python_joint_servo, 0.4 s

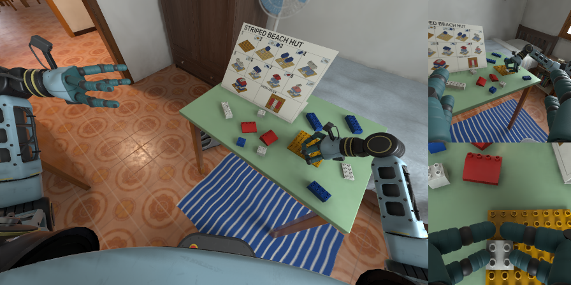R joints 3 35 8 103 70 -79 41, 502 -286 753, 42 55 -72, 79 -61 1, 3, tips 19 -11 106, 19 8 104, -19 18 109, -19 -18 109. L joints 11 42 27 107 -58 90 -126, 431 280 1030, 29 -95 -13, -93 -31 21, 112, tips 19 66 131, 19 -66 131, -19 -66 131, -19 66 131. Torso joints 570. Base. Camera 125 9 1260, 58 7 -81, 12 -99 0
right.servo_j([0.057, 0.619, 0.132, 1.799, 1.215, -1.378, 0.718])
right.gripper.move(0.003)
right.move_thumb(0.019, -0.011, 0.106)
right.move_index(0.019, 0.008, 0.104)
right.move_middle(-0.019, 0.018, 0.109)
right.move_ring(-0.019, -0.018, 0.109)
left.servo_j([0.191, 0.740, 0.475, 1.868, -1.014, 1.564, -2.197])
left.gripper.move(0.112)
left.move_thumb(0.019, 0.066, 0.131)
left.move_index(0.019, -0.066, 0.131)
left.move_middle(-0.019, -0.066, 0.131)
left.move_ring(-0.019, 0.066, 0.131)
torso.move(0.570)
base.move(0.000, 0.000, 0.000)

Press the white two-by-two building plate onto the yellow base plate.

right.servo_j([0.080, 0.633, 0.101, 1.795, 1.192, -1.400, 0.738])
right.move_index(0.019, 0.008, 0.105)
right.move_middle(-0.019, 0.008, 0.103)
right.move_ring(-0.019, -0.008, 0.103)
